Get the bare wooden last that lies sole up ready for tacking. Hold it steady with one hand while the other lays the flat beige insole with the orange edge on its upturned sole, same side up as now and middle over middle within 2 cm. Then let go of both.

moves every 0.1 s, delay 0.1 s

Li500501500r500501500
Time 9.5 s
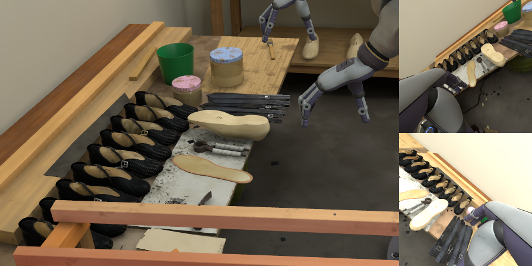C531 R549636587500600500402500521106t516488636i528615637m506616638r482616634 L563651501500600500598500479105t517512636i528385637m506384638r482384634

R500501499501498500500t500506501i499494501m500494500r501494500 L499501499502498500500t500494501i499506501m500506500r501506500
R500503497504495501500t500511501i499489501m500488500r501488500 L497503499504496499500t500489501i499511501m500512500r501512500
R501508493508490502500t500511501i499487500m500488500r501488500 L493507498508492499500t500488501i499513500m500512500r501512500
R502513489513484502500t500505500m500495500r500496500 L489510496513487498500t500488500i499511500m500512500r501512500
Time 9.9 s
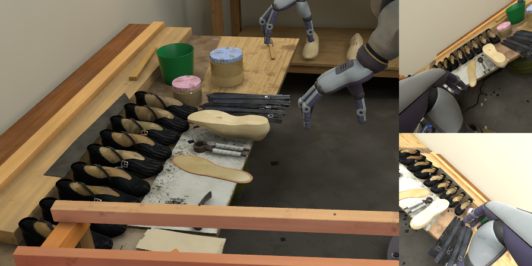C531 R549637586499600506401498513091t517498637i527604638m506605638r483605634 L562653501501600507599500485090t517502637i527396638m506395638r483395634

R502517486517479503500t500504500m500495500r500496500 L487513495518482497500t500489500i499510500m500512500r501512500
R503519483519476504500t500504500i500499500m500498500 L485516495521479496500t500489500i499512500m500512500r501512500
R503521482520474505500t500512501i500495501m500495500 L484518494522477495500t500489500i499511500m500512500r501512500
R504523483520473505500t500501500i500499500m500499500 L484518494523477495500t500490500i499510500m500512500r501512500
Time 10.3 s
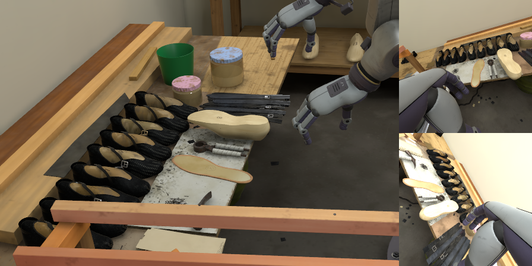C531 R550645580487594532403495476080t517504637i527599638m505601638r484602634 L555659501501593536599493515062t517489637i526410638m505409638r485409634

R504523484520474506500i500501500 L484518495523477495500t500491500i499512500m500512500r501512500
R504522485519475507500 L485518496522477494500t500491500i499512500m500512500r501512500
R503523485519475508500 L485519496521478493500t500491500i499506500m500505500r500505500
R503523486519476508500 L486519496521478493500t500495500r500504500
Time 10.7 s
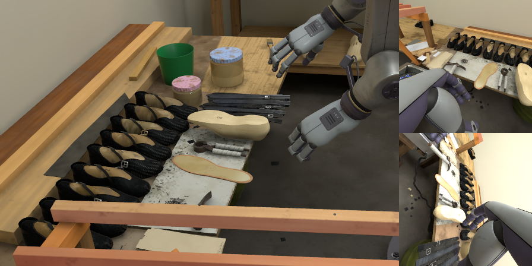C531 R550655574462579548420499440081t516503637i527600638m506601638r484602634 L548667500493576564587473542038t517478637i525423638m505423638r486423634

R504524487518476509500 L486519497521477492500t500492498i499507498m500504499
R503524488517476510500 L486519498521477492500t500499500i500503500m500503500
R503524488517477511500 L486519498521478492500t500496499i500503499m500502499
R502525489517477512500 L486520498521478491500t501488498i500506499m500503499
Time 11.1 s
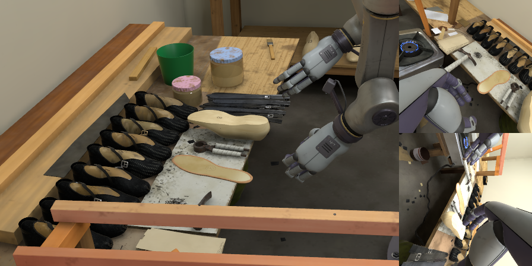C531 R550663569438561550443508418082t516502637i527600638m506601638r484602634 L542673500479557579568450554030t517473636i524427638m506425638r486425634

R501525490516478512500 L486519500520478491500t500498500i500501500m500501500
R501525491515479513500 L487519500520478490500t500493499i500504500m500503500
R500525491514479515500 L487519501520478490500t499506501i500495501m500498501
R498525492513480516500 L487519502519478490500
